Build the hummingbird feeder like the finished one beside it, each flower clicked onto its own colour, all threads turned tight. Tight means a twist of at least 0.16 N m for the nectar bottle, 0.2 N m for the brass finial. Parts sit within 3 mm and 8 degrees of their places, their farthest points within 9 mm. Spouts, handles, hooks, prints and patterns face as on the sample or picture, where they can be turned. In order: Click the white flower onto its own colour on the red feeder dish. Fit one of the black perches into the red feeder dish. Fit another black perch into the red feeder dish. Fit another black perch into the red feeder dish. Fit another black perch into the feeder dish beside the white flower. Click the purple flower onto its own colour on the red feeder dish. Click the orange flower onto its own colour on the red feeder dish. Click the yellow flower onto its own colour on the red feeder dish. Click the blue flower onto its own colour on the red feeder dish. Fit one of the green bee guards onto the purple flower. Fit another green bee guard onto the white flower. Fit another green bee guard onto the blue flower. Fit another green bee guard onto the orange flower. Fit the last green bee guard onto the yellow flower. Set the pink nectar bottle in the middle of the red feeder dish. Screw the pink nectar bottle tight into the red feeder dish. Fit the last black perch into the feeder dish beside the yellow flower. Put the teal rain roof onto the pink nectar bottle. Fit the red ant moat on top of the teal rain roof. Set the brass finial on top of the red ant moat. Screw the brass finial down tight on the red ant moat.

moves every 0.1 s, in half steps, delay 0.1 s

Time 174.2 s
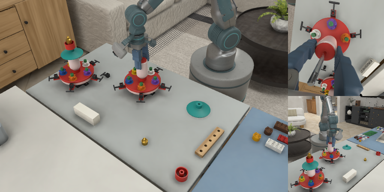C542 R489686507501600500441501419054e569573543

R491500524500614503500
R496500525500614503500
R501500526500616503500
R507500526500616503500
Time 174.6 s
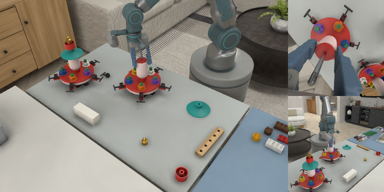C542 R487686511501600500401501490054e568574544

R511500525500614503500
R516500521500604503500
R516500518501592501500
R512500511501558501500
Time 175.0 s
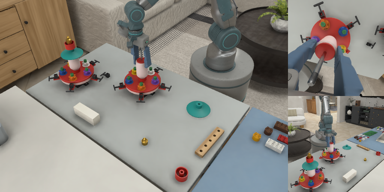C542 R488686516501600499425501566054e570573546

R507500505501524501500
hold
hold
R501500501501498501511
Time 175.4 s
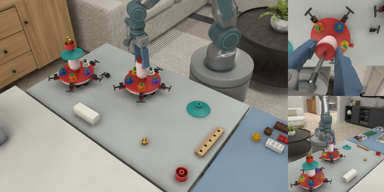C542 R490686518500600499445501584054e571572547

hold
hold
R501500501501500501500
R503500500501498501500
R496500498501472501500
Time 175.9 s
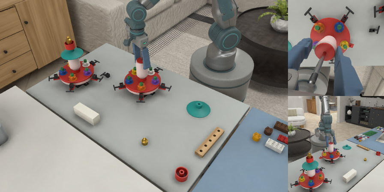C542 R489686518500600500445500583065e571572547

R488500492501436501500
R484500485501408499500
R487500479501392499500
R493500474500386500500
